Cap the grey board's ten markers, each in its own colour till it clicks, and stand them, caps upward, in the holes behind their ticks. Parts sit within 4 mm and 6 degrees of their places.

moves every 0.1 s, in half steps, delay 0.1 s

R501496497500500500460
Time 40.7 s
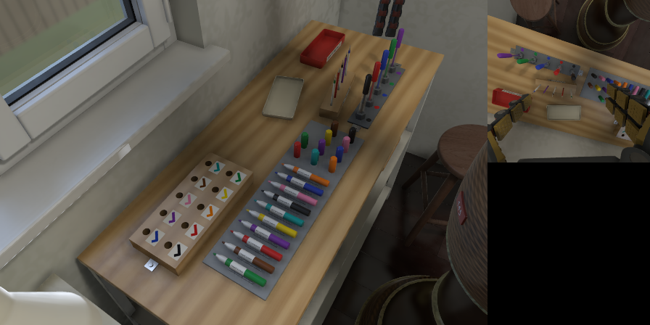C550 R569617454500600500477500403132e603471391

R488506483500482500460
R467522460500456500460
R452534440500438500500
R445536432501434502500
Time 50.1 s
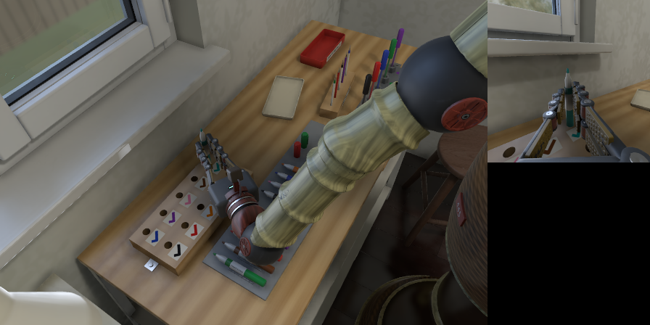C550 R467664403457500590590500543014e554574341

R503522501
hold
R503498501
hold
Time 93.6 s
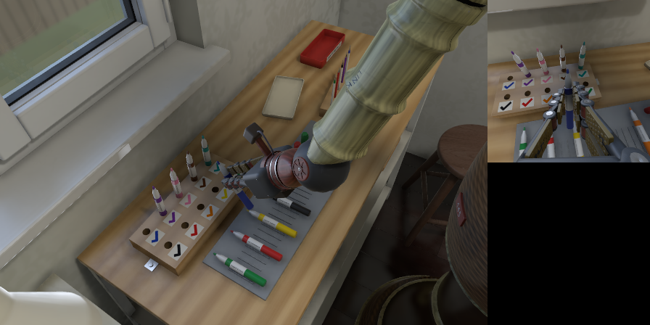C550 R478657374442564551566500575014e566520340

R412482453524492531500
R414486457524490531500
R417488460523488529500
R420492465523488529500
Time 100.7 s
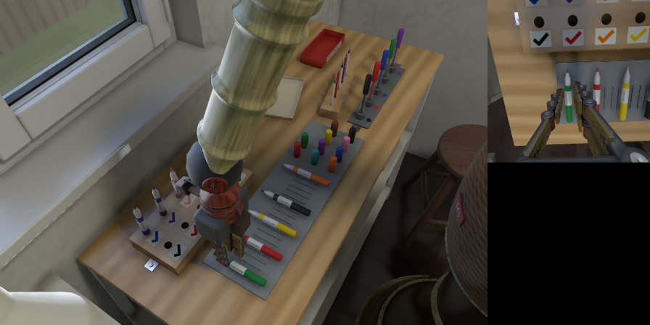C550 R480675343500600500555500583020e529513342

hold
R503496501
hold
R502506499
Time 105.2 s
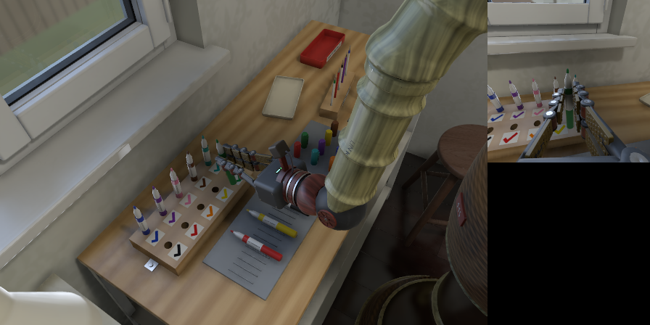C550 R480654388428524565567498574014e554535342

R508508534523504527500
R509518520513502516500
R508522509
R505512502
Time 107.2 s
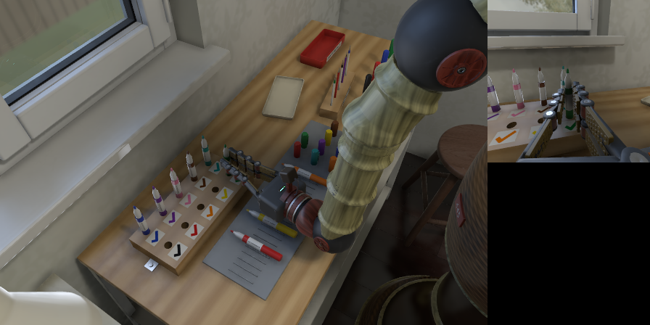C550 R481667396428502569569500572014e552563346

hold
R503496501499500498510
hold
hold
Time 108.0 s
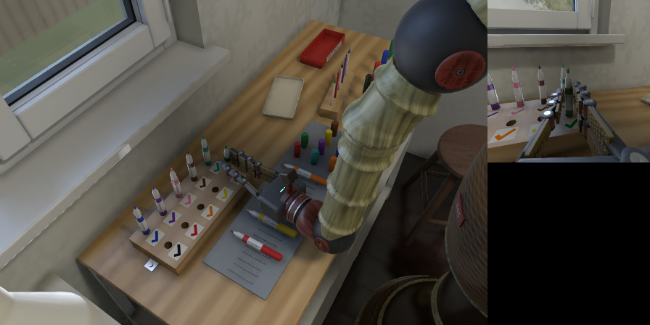C550 R481668396428503569569499572025e552563346

hold
R507492497494504496500
R519484488485508485500
R525482478478510475500
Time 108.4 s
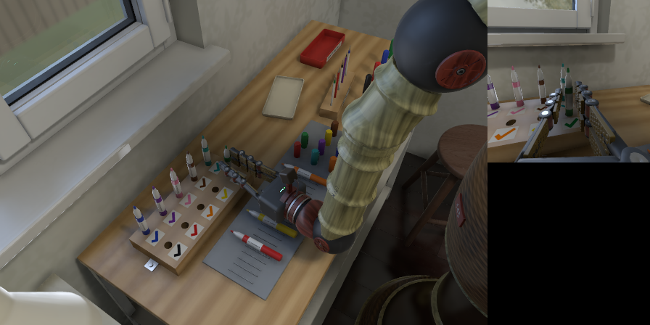C550 R481668395429505570570500571024e552562346

R529486477475512472500
R527490477473512472495
R525494476471510473500
R520496476471508473500
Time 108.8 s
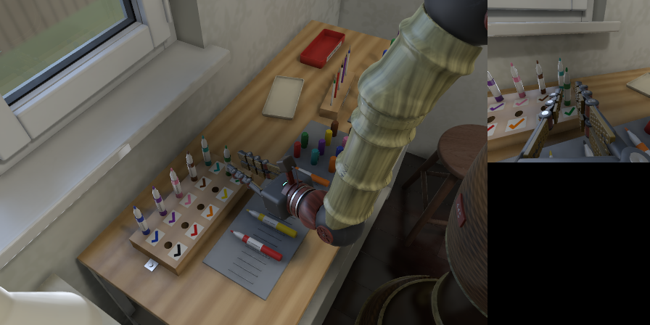C550 R486665390438530572575498566024e554542341

R520500476471508473500
R520502476471506473500
R519504474469502474500
R518504475467500475500
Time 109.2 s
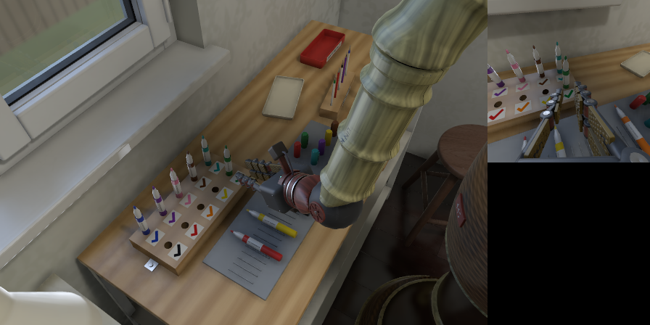C550 R491666384451559564578496563020e557524340

R516506476469498474500
R514508477469496474500
R511508476469494474500
R511510476469490474500
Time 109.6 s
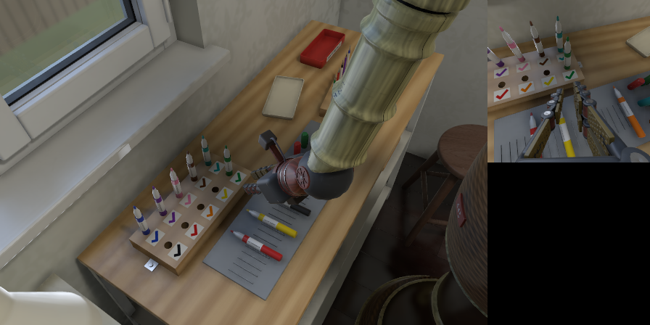C550 R494668378463580548576496565019e556514345

R512510477469488474500
R511510480473488477500
R508508483476488480500
R510510487479488481500
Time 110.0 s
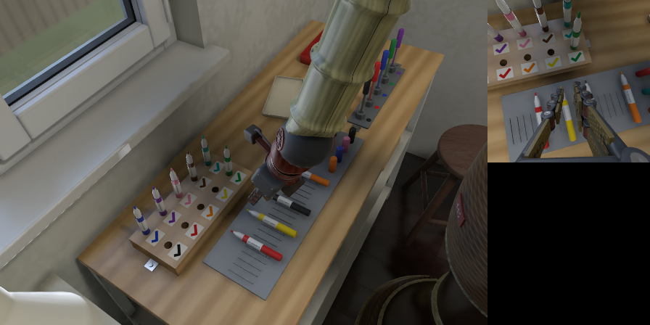C550 R496670373476593527570497572019e548508351

R507506491483490486500
R507506495489494490500
R507502495492494491500
R508504494492494491500
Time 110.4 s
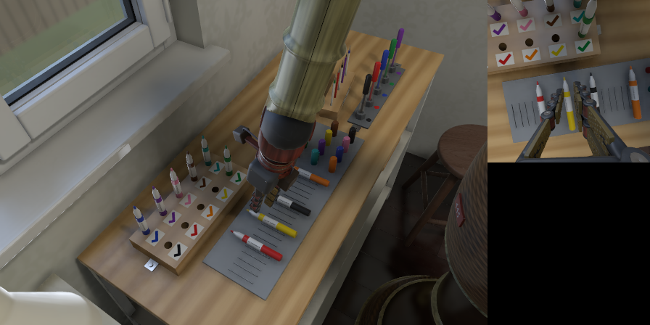C550 R496672371484597516565498576019e539505356

R506504498492496492500
R506504498492496492500
R506502498492494492500
R507504497492492492500
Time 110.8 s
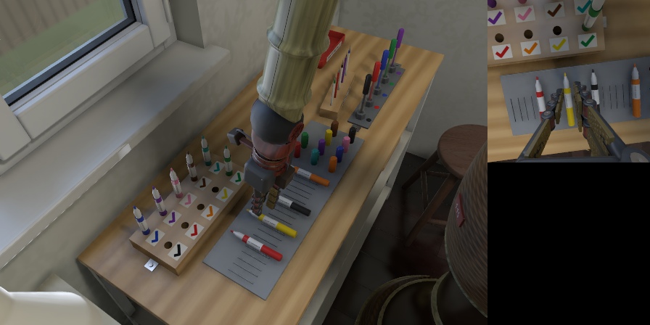C550 R497673370491599510562498579019e535505358

R506502498491492493500
R503504497490494491500
R503504497492494491500
R502502495492494492500
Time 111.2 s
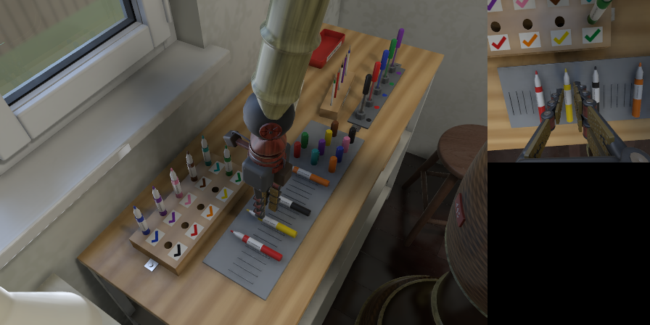C550 R498675370497600503557499582019e534507361

R501498497494496496500
hold
hold
R503510501
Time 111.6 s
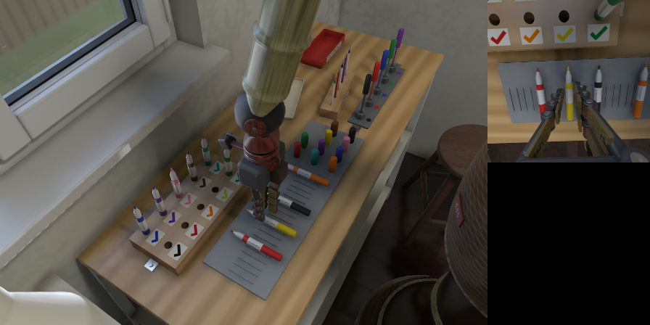C550 R498675369500600500555500583019e534508362

R503522503
R503526503
R501520502
R503516501
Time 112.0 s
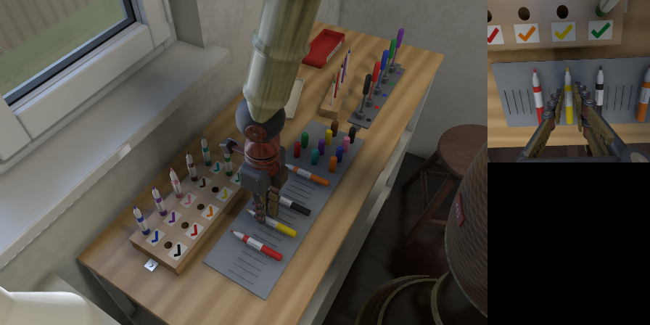C550 R498680369500600500555500583019e531512362

R503508501
hold
hold
R503500501500500500481
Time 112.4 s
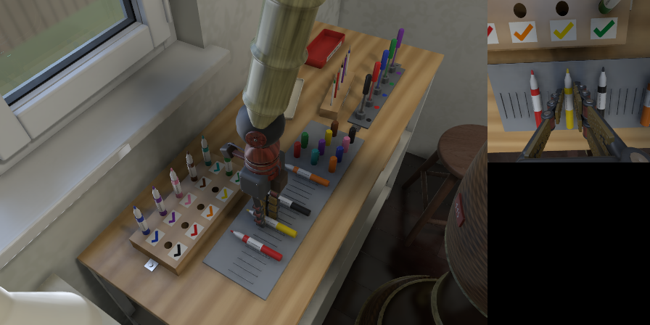C550 R498682369500600500555500583019e531514363

hold
hold
hold
hold
hold
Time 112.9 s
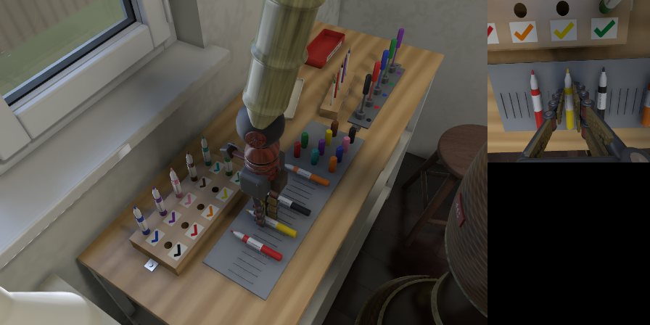C550 R498682369500600500555500583015e531514363

hold
hold
hold
hold
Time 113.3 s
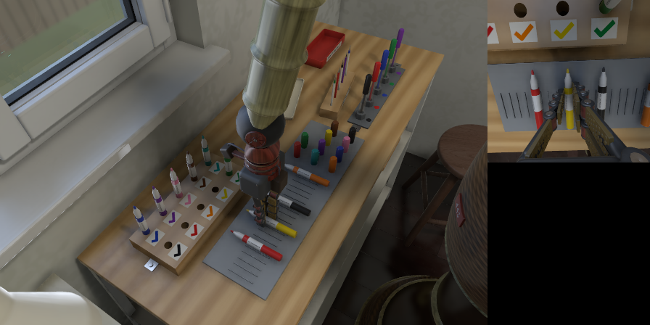C550 R498682369500600500555500583014e531514363

R503492503503502503500
R503486503505504507500
R503482501506504508500
R503482501506502508500
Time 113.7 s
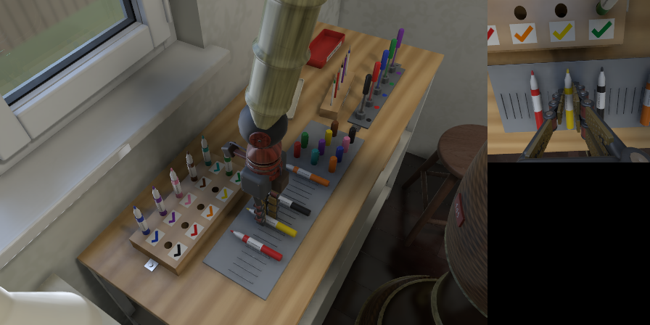C550 R498681370498600502557500582014e532512362

R501484502505502507500
R499482503507504506500
R502482504508504508500
R503484501506504508500
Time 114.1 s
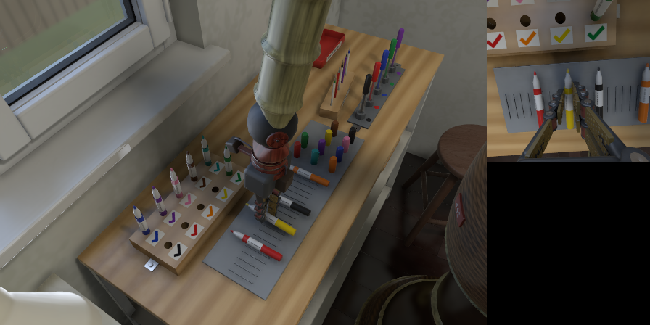C550 R498678370493600506558499581014e533509360

R502484499506504508500
R503486501506502508500
R505486502506502508500e513498490
R507488501506504508500
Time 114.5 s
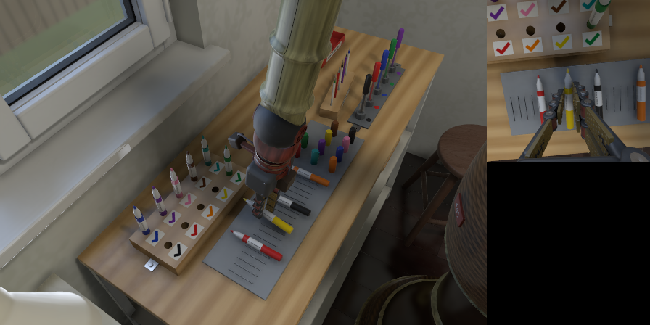C550 R496674370486598511560500580014e538506357

R505490502506504508500
R505488502506504508500
R503486503506504508500
R499480507512504512500
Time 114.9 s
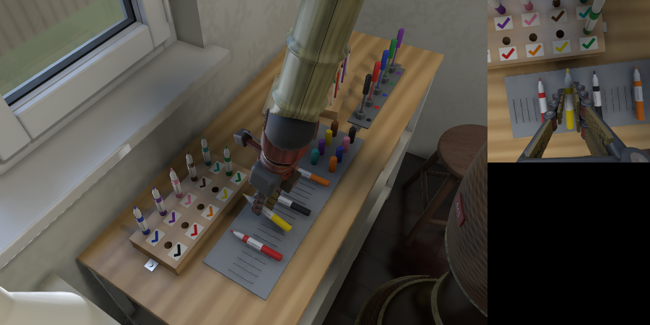C550 R496672370480597516563500578014e545506354

R493472509517506519500
R490466511521508524500e539506470
R487466516524508526500
R482470519525506528500
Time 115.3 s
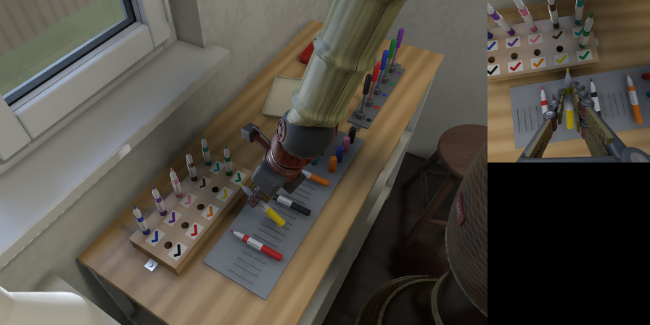C550 R494666372467590530566500575014e556507347

R478470520525506528500
R478470520527504528500
R477474518527502528500
R476476519528500529500
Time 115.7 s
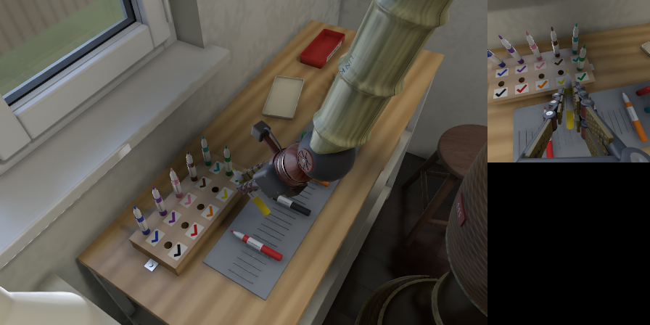C550 R488660376451574547569499572014e561512342

R476480519528498529500
R476482521527496528500
R476484519527494528500
R477486517526492530500
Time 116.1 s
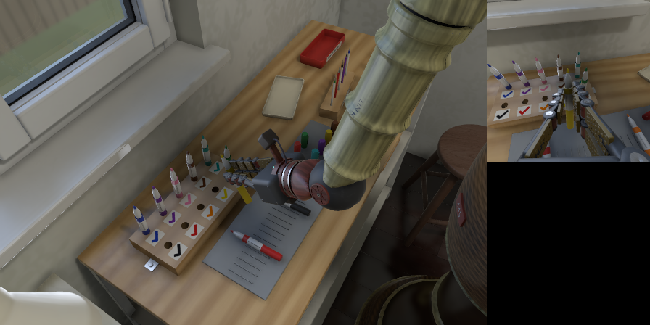C550 R482656380437551558568499574014e559523340

R479490516526490530500
R480494515525490528500
R482496514523490529500
R483500512523488529500
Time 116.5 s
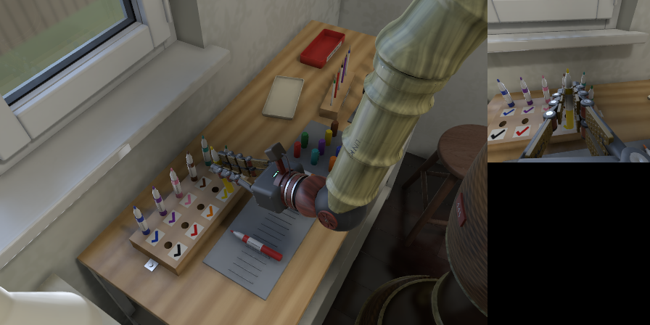C550 R476654383424524560562500578014e556538341

R488504512522488530500
R491510510517490525500
R498520505510494513500
R504520505
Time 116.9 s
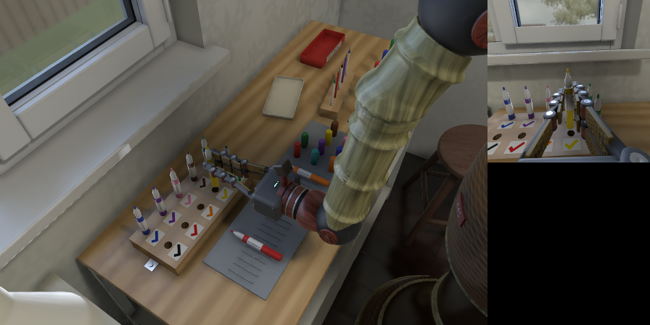C550 R473656384417501556556500583014e554554344

R505508502
hold
hold
hold
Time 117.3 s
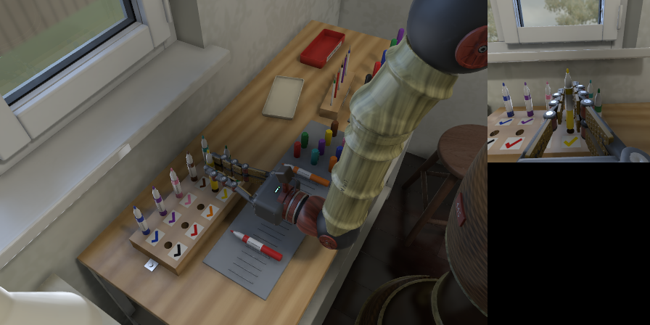C550 R473658384417500556556500583014e553556345

hold
R503504503
R503508503
R503512501498500501500
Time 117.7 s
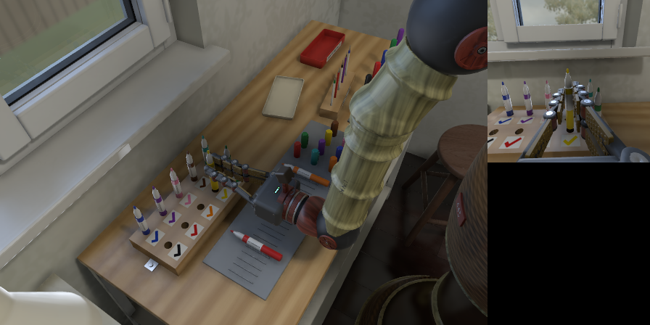C550 R473659384417500556556499583014e553557345

R503514501
R503520501
R503530501
R501528502
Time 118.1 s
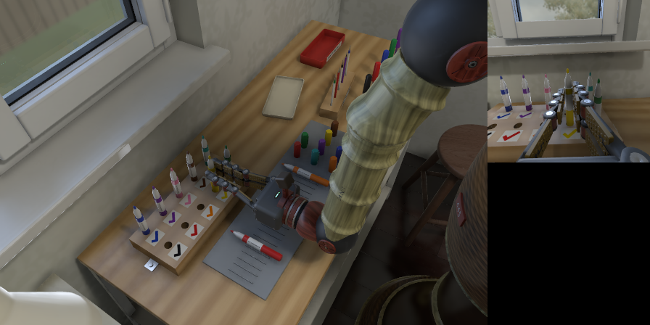C550 R473665384417500556556500583014e552562345

R501522502
R503510501
hold
hold
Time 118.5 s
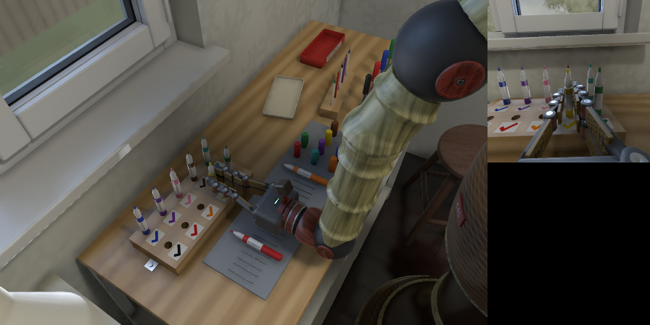C550 R473668384417500556556500583014e552565345

R503496501500500500510
hold
hold
hold
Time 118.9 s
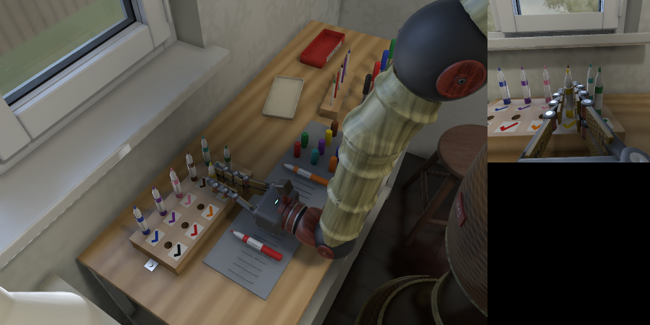C550 R473668384417500556556500583017e552565345

hold
hold
R509494496496506495500
R522486490490516487500
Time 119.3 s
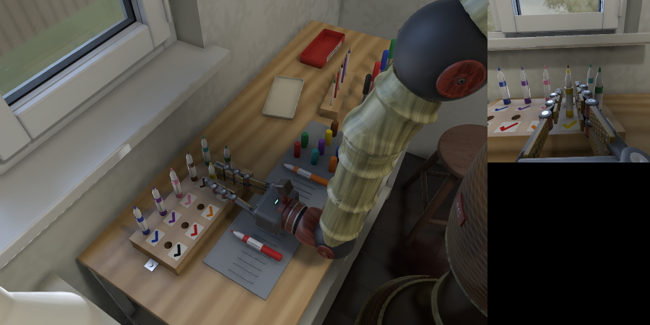C550 R474668384418502557557500582024e552564344

R531482487485522480500
R537484490482524477500
R540488498482526477495
R541490504480526478500
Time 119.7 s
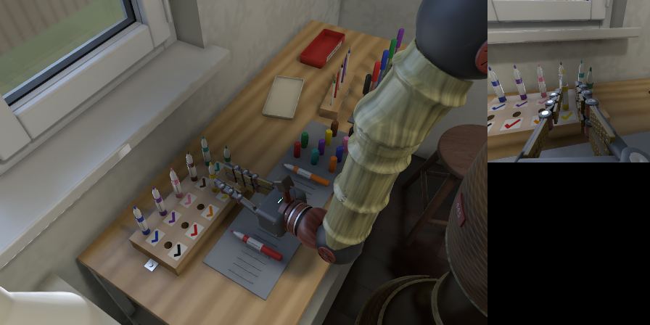C550 R481665382431522569570500571024e553548336

R541494509478524479500
R540496511476522480500
R543498514475520478500
R545498518473518479500
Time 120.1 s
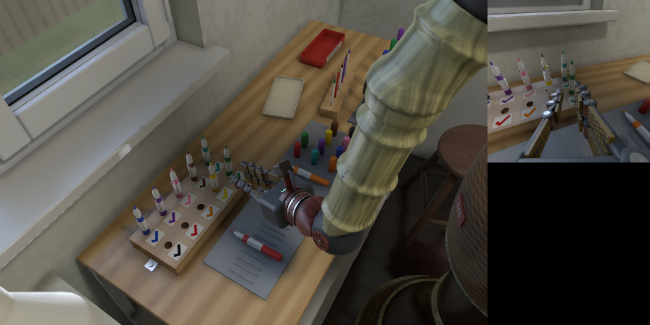C550 R489665384447543573581499559020e555534336

R544500520472516480500
R542504521469514479500
R541506519469510479500
R541506519469504479500
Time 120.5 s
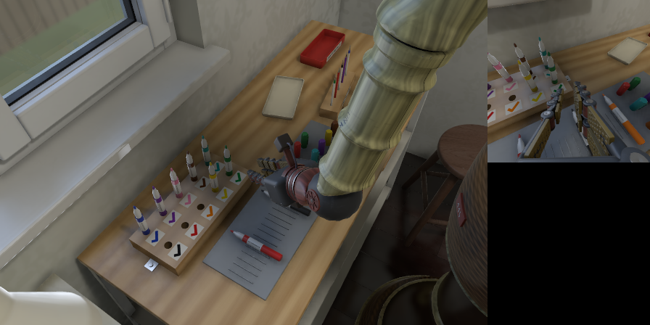C550 R497666387460563567585499552020e557524340

R540506522469500479500
R538504523468496481500
R537506521470492480500
R537508521472488480500
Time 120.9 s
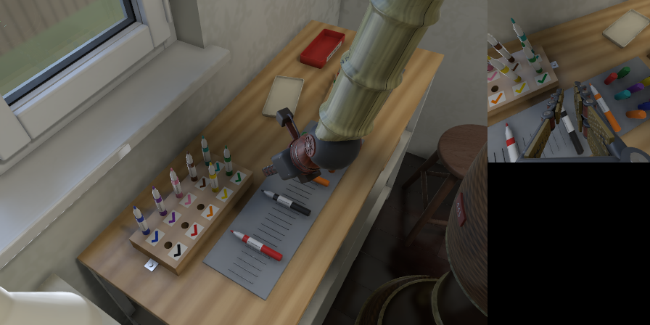C550 R505668392470582549584498554019e560514351

R534508522472486480500
R531508521473484479500
R528510520476482480500
R527510517479482483500
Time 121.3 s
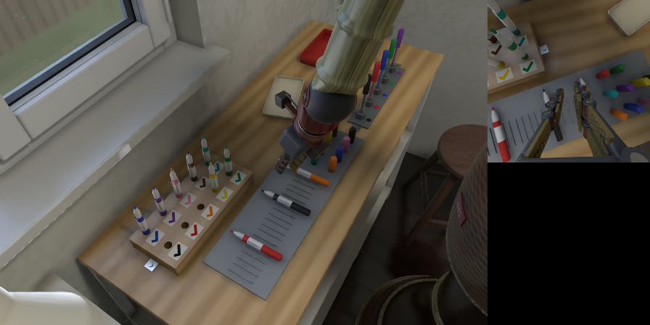C550 R513671397481595526576497565019e558506367

R524508516482484484500
R518504512488488488500
R511504506494492492500
R510502502495492493500
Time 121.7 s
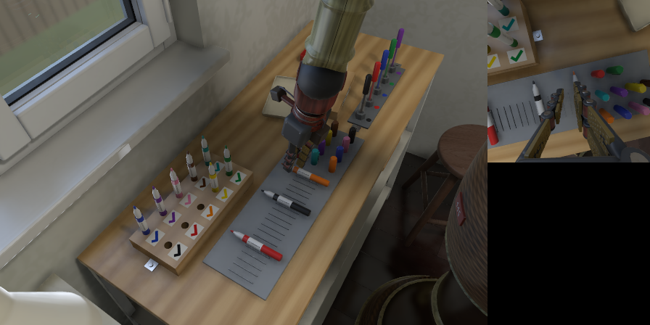C550 R516672399488598515569497572019e551504376

R510500502496494495500
R511502504496494495500
R509500505495494493500
R509502505495494493500
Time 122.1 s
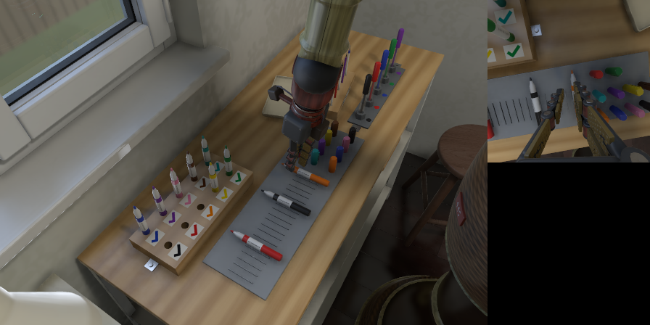C550 R517673400492599511565497576019e546503381

R507504506496494495500
R507502506498494494500
R510502502495494493500
R507502501495494493500
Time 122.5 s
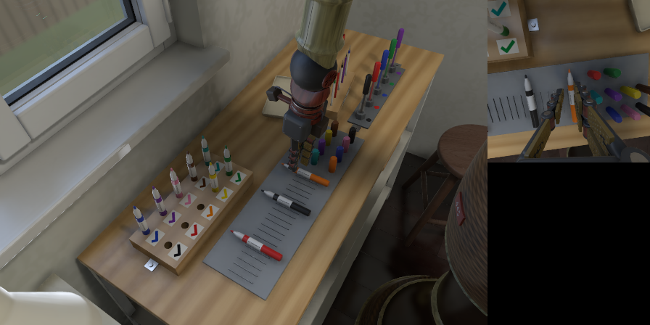C550 R519674402495599509562496578020e544503384

R507502501493492494500
R506502499493492494500
R505502502495494493500
R505500502497494493500
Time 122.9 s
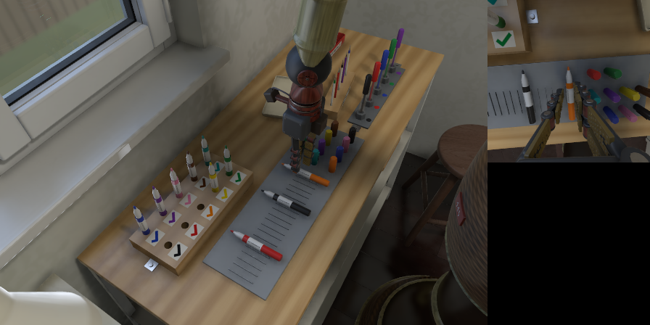C550 R520675402500600504557497582020e544505387

R504500500
R502498499497498499500
hold
R502496499
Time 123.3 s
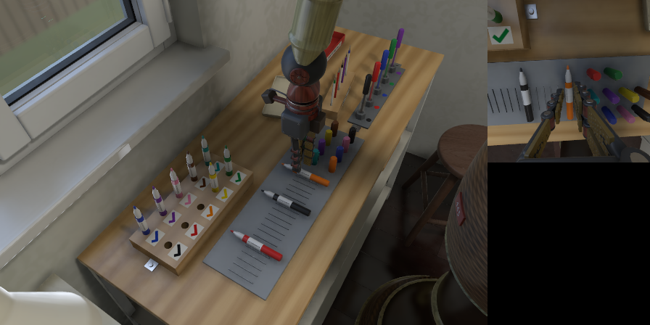C550 R520676402502600502556497583019e544506387

hold
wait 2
R501498497
hold
hold
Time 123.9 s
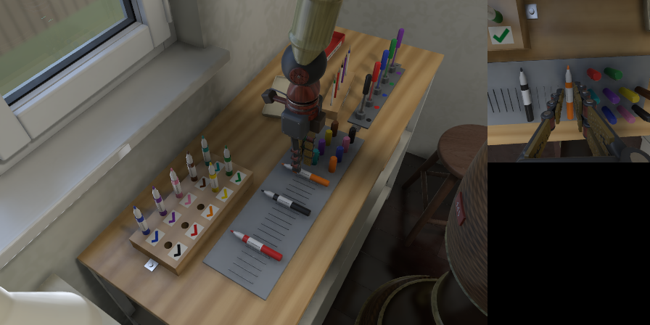C550 R520676402502600502556497583019e544506387

hold
R500508500
R499522503
R502526504
R501522502
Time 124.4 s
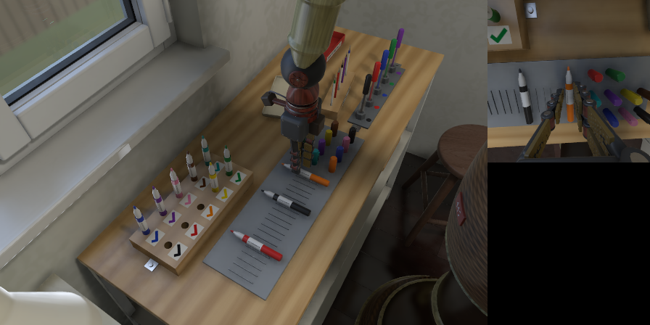C550 R520678402502600502556497583020e543508388

R502514499
R504508498
hold
hold
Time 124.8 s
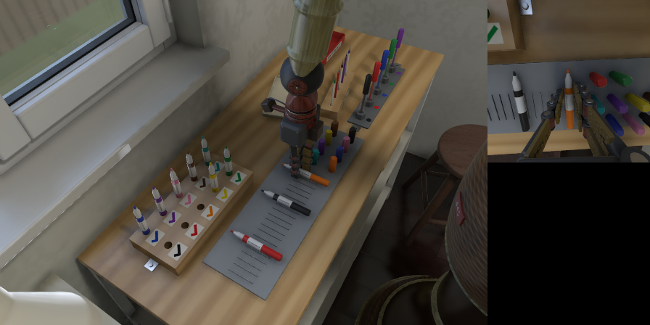C550 R520682403502600502556497583020e541511389

R502500499502500499481
hold
hold
hold
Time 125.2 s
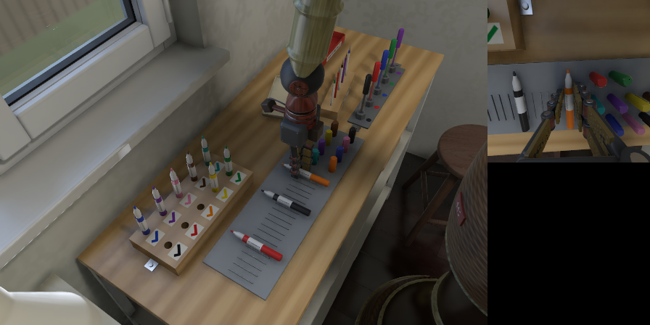C550 R520682403502600503556496583019e541512389

hold
hold
hold
hold
